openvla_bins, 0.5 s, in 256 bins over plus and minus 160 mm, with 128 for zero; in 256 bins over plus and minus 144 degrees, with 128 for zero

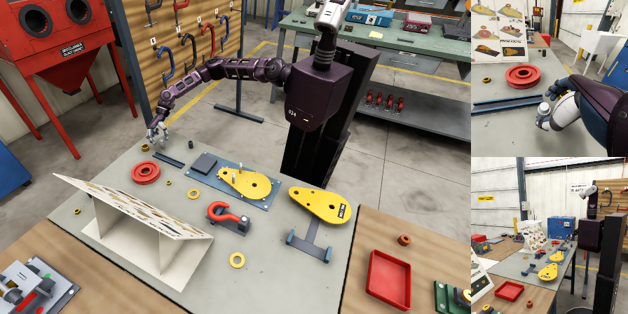R -343 -77 1107, 27 94 23, -87 34 -37, 42, tips 12 12 104, 20 67 105, 5 67 105, -8 34 56, -18 33 50. Base. Camera 787, 2 -71 -71

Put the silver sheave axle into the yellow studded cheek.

129 135 131 128 128 128 134 128 128 128 128 128 128 128 128 128 128 128 128 128 128 128 128 128 128
